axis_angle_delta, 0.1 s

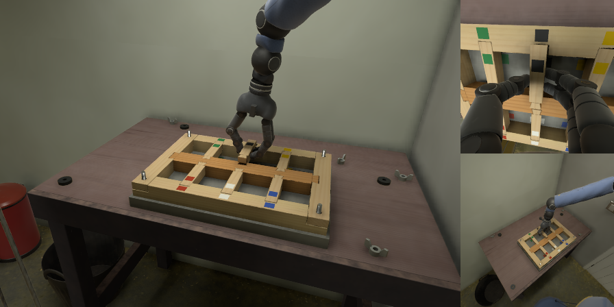R 692 -401 92, 1 14 -99, -5 -99 -14, 21, tips 0 -22 175, 15 22 178, -15 22 177. Base. Camera -141 -558 499, 87 22 -45, 26 -97 3

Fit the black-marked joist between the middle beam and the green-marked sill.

position: 0.0 -0.1 -1.1; rotation: 0.05 0.91 -0.40 0.1; gripper: 0.6; thumb: 0.0 2.4 -1.0; index: 0.0 -2.3 -0.9; middle: 0.0 -2.3 -1.0
base: 0.0 0.0 0.0
